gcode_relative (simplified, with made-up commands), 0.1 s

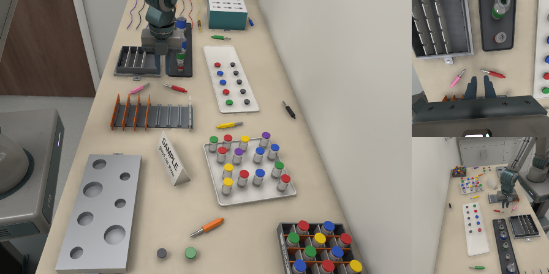R 481 282 68, 0 1 -100, 98 -18 -1, 16. Camera 404 -495 587, 20 66 -72, 97 -22 7

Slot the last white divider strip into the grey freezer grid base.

G91 G1 X9.6 Y-26.5 Z-0.2
